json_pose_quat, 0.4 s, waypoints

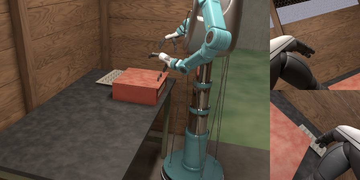R 272 -133 1114, 13 0 -99, 99 -1 13, 96, tips 15 -12 123, 21 106 124, 5 106 125. L 266 214 1114, 59 -53 -60, -71 1 -70, 96, tips 15 12 123, 21 -106 124, 4 -107 125. Base. Camera -65 1771 1618, 27 -88 -39, -96 -29 1
{"right": {"position": [0.272, -0.133, 1.114], "rotation": [0.047, 0.708, 0.703, 0.048], "gripper": 0.096, "thumb": [0.015, -0.012, 0.123], "index": [0.021, 0.106, 0.124], "middle": [0.005, 0.106, 0.125]}, "left": {"position": [0.266, 0.214, 1.114], "rotation": [0.077, -0.552, 0.705, -0.439], "gripper": 0.096, "thumb": [0.015, 0.012, 0.123], "index": [0.021, -0.106, 0.124], "middle": [0.004, -0.107, 0.125]}, "base": [0.000, 0.000, 0.000]}

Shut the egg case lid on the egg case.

{"right": {"position": [0.274, -0.132, 1.113], "rotation": [0.048, 0.708, 0.703, 0.048]}, "left": {"rotation": [0.079, -0.550, 0.705, -0.441], "thumb": [0.016, 0.013, 0.123]}}
